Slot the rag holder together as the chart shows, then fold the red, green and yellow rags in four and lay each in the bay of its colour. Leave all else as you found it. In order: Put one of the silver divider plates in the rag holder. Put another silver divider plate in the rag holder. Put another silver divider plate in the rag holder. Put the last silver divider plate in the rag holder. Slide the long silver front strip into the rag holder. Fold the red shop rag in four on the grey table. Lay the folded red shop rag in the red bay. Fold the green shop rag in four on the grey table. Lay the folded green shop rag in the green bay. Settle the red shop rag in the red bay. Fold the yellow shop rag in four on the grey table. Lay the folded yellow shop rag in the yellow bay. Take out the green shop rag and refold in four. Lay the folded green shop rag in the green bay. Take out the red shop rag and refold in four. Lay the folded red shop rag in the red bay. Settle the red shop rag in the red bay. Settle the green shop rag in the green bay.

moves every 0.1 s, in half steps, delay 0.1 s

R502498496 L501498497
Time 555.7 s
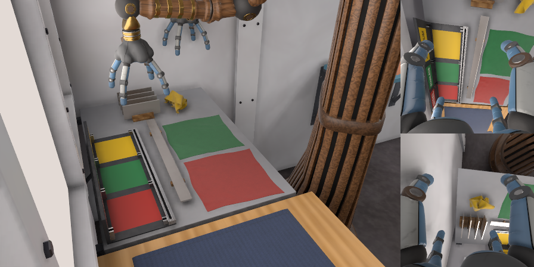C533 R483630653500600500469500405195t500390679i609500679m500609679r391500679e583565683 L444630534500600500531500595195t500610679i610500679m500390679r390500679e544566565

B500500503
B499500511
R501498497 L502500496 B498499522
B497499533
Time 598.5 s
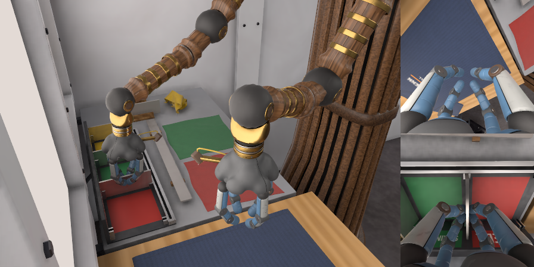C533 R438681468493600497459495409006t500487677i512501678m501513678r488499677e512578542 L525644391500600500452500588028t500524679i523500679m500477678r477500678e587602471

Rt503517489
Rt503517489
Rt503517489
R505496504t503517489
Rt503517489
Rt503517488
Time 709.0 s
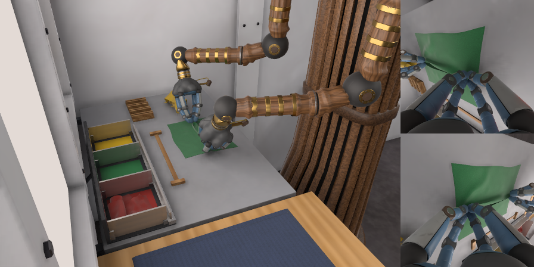C533 R490691582517585450453462420000t500491681i513500683m500511684r484504680e578613594 L509691529482585550586538467003t500511681i511500684m499488683r484496681e623613487

R503500498t500506497i490500494m500490495r507496497 L503502501t500492496i487500494m501511492r512504495
R503492498t500511495i484500489m500485492r512497494 L503494501t500487494i481500490m501517488r518503492
R504482495t500515492i478501484m501480488r519497490 L502482503t500483490i474500485m501522483r524503487
R504462495t500515492m502482489r519497489 L502462503t500484491i477500487m502519487r522503488
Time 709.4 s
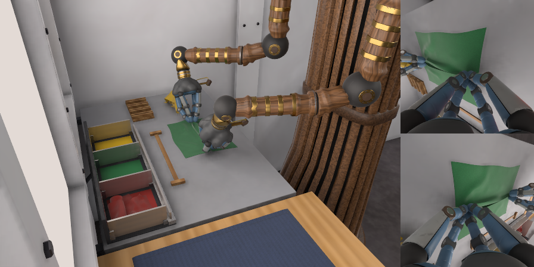C533 R490689582517585450453462420000t500491681i512499683m499504681r485502680e578613594 L508689529482585550586538467000t500511681i510500683m498492681r485497681e624613487

R504448495t500512494i483501490m501489493r514498493 L504448502t500488493i483500491m502513492r516503491
R504450495t500511494i484501491m501490494r513498493 L504452502t500489494m502512493r515503492
R505464497t500513493i482501489m501488492r515498492 L501464502t500488493i481500490m501514492r517503491
R502480499t500514492i480501488m501486491r517498491 L500480500t500489494i483500491m501512493r516503492
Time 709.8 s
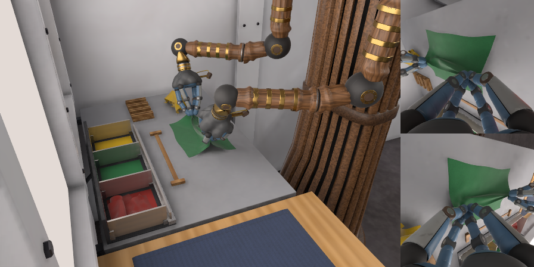C533 R491680581517585450453463420000t500490681i513500682m499504681r484502680e580613593 L509680530482585550586538467000t500511681i510500684m499492680r485497681e625613486

Rt500513493i481500489m501487492r515498492 Li484500492m501511494r515503493
Rt500510495i485500492m501489494r512497494
hold
Lr515503492
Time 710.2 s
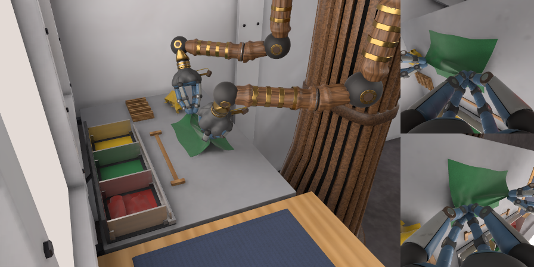C533 R491679581517585450453462420000t500492681i513501682m499507682r484503680e580613593 L508679530483585550586538466000t500511681i510500684m499492680r485497682e625613486

hold
hold
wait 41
Re500500510
hold
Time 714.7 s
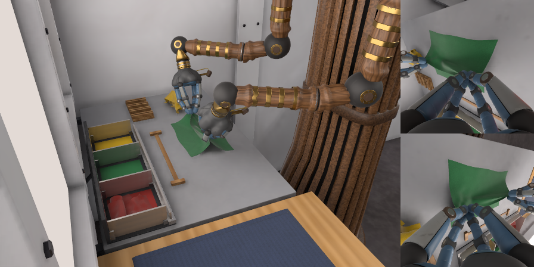C533 R491679581517585450453462420000t500492681i513501682m499507682r484503681e580613594 L508679530483585550586538466000t500511681i510500684m499492680r485497682e625613486

Re501500512 L503498501
hold
Re500500510
hold
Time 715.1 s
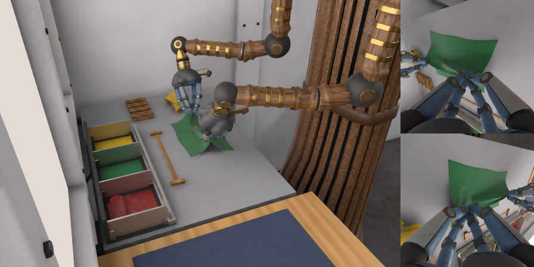C533 R490679581517585450453462420000t500492681i513501682m499507682r484503681e580613596 L508679530483585550586538467000t500511681i510500684m499492680r485497682e625613486

Re501500512
hold
R503498498e501498512
Re502498513
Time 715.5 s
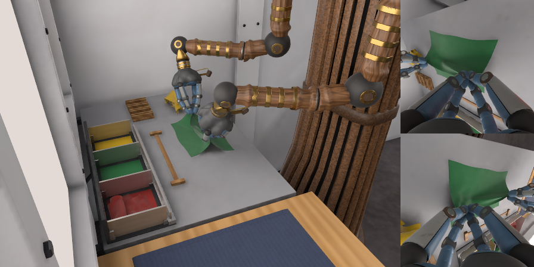C533 R491679581517585450453462420000t500492681i513501682m499507682r484503681e581613599 L508679530483585550586538466000t500511681i510500684m499492680r485497682e625613486

hold
Re501500512
hold
Re500498514
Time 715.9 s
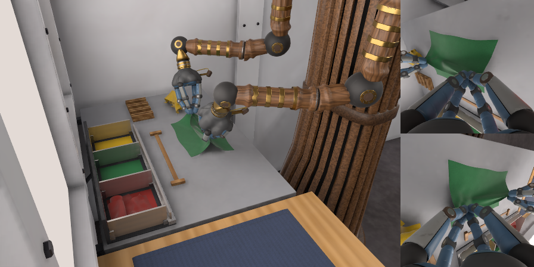C533 R491679581517585450453463420000t500492681i513501682m499507682r484503681e581613601 L508679530483585550586538466000t500511681i510500684m499492680r485497682e625613486

hold
Re500498517
hold
Re501498519
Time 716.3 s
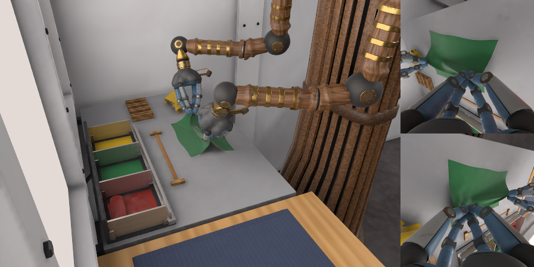C533 R491679581518585450453463420000t500492681i513501682m499507682r484503681e582612605 L508679530483585550586538466000t500511681i510500684m499492680r485497682e625613486

Re501498523
Re500498522
Re500496522
Re501496523
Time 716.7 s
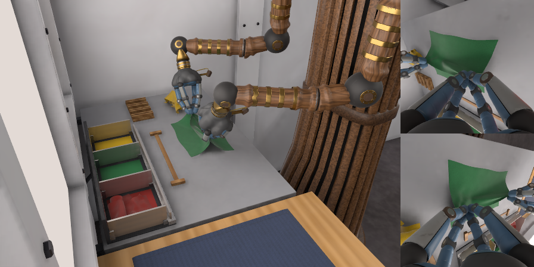C533 R491679581517585450453463420000t500492681i513501682m499507682r484503681e582612610 L508679530482585550586538467000t500511681i510500684m499492680r485497682e625613486

R503498498e500496524
Re499494527
Re499494530
Re499494530
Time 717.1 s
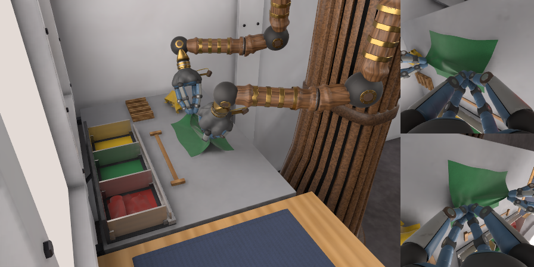C533 R491679581517585450453463420000t500492681i513501682m499507682r484503681e582611616 L508679530483585550586538466000t500511681i510500684m499492680r485497682e625613486

Re498492533
Re498490536
Re496490537
R503498501498500501500e495488539
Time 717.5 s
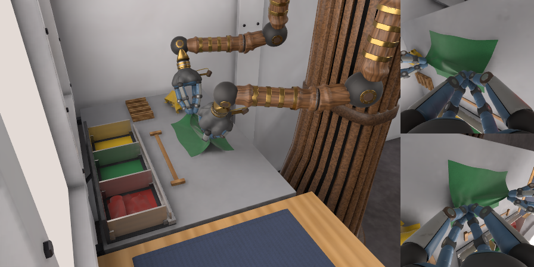C533 R491679581518585450453463420000t500492681i513501682m499507682r484503681e582609624 L508679530483585550586538466000t500511681i510500684m499492680r485497682e625613486

Re494486541
R504490495501500502500e496488537 L503490498499500498500
R506480491e500490529 L504480492496500498500
R509458482505500504500e505492521 L505458487493500497500
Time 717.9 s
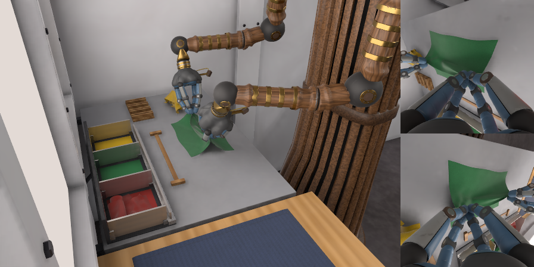C533 R491678581517585451453463420000t500492681i513501682m499507682r484503681e581606632 L509677529483585549587537466000t500511681i510500684m499492680r485497682e625613486

R512434472511502505500e507494514 L508436483491500497500
R523426463512508504500t500511495i483499491m501486493r514497493e515494511 L504428473486506497500i482500491m501512493r516503491
R532432454511516502500t500512493i481499489m501484491r516497491e526494509 L499432467483516500500t500487493i480500489m501514491r518503490
R540452456507524500500t500513492i479499488m501482490r518497490 L492450464484526501500t500486492i478500488m501516490r520504489
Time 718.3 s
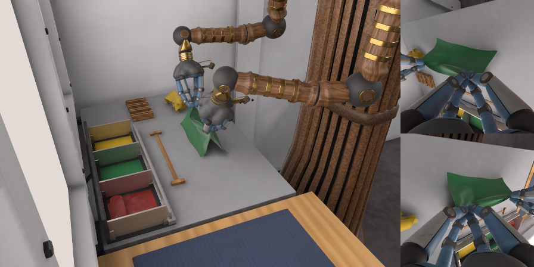C533 R494665574513589457450468419000t500492681i513501682m499507682r484503681e586604635 L509665524486589543586533461000t500511681i510501684m499492680r485497682e622613488

R543474461504530499500t500515492i476499487m501479489r520497489 L484472465484532501500t500485492i476499487m501518489r522504488
R546488464502532499500t500516491i475499486m501478488r522497488 L482486466485534503500t500484491i474499486m501519488r524504486
R546488461500534500500i474499485m501477487r523497487 L482488466485534503500t500483490i473499484m501520487r525504485e458490527
R546488461502534499500t500517490 L482488466483534504500
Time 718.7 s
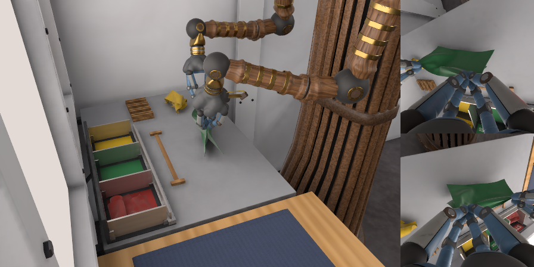C533 R503660566503591459433471432000t500492681i512501682m499506682r485503681e597601638 L506659516493594535573529438000t500510681i510500684m499494679r485496682e613611492

R547488463502534499500i474499485m501477487 L483488468485534506500
R546488461502532499500 L484488465486532505500
R546488461502532499500 L483488468486532505500
R543490461501532497500 L484490472485534506500
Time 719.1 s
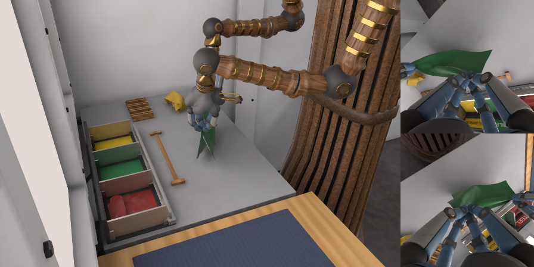C533 R512657558493592461418472451000t500492681i512501683m499506682r485503681e607598639 L502657509497596526554523419000t500510681i510500683m498494679r485497682e605609495

R542494462499532496500 L485492479483534507500
R536496461500532493500 L487496487484532509500
R533498460500532490500 L488500496484532509500
R529502458499530488500 L489504498484532509500
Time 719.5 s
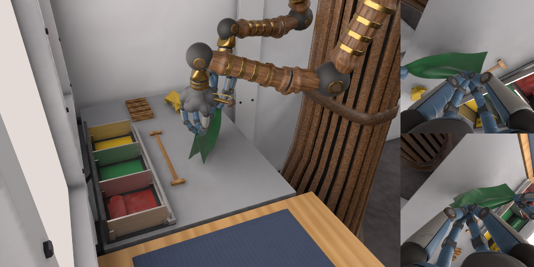C533 R520656549487592464407476473000t500492681i512501683m499506682r485503681e613598635 L498656505498599516531516406000t500510681i510500683m498495678r485497682e602608496

R529504458499530488500 L490506500485532510500
R528504459499530488500 L491506501486530512500
R528504459497530488500 L492504503486530512500
R529504458497530488500 L492504503485532510500
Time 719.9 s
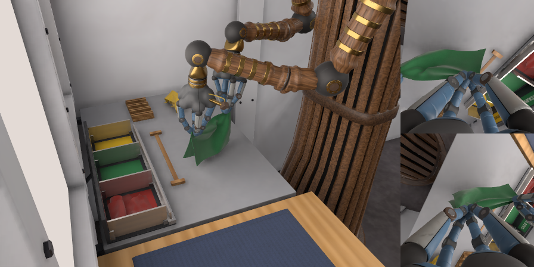C533 R526657540487593467401485496000t500492681i512501683m499506682r485503681e616600629 L495658504493600506506506400000t500510681i510500683m498495678r485497682e603608496

R529504458499530488500e501510477 L489504502485532510500
R529504458499530488500e499510477 L489504502486532512500m502518489
R528504459498532487500 L489504502485532510500
R528504459497532488500 L492506503485532510500
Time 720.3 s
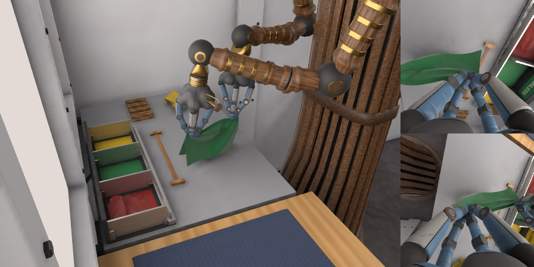C533 R532658532488594469402494519000t500492681i512501683m499506682r485503680e616601623 L492659505486599497481495402000t500510681i510501684m499496678r485497682e604609496

R528506459498530489500 L492506503485530510500r525503485
R515520487496522491500 L487520521490524510500
R498542526493514490500 L480542545495516506500
R485558556490506492500t500516490r522497487 L475558566496508501500
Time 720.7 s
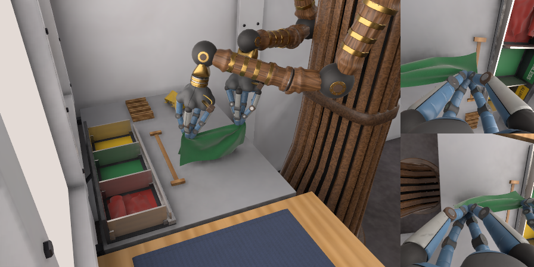C533 R536662527489594469408502539000t500492681i512501683m499506682r485503680e619601620 L489663508479597492463484409000t500510681i510501684m499496678r485497682e605609496

R476566575489500495500i475499485m501478487 L471564575496502498500
R473566584489498495500t500517490i474499485m501477487 L470562581494500495500e445474547
R471562585488498493500 L470560584492498488500e427462560
R474554579488498493500 L471552578491498487500
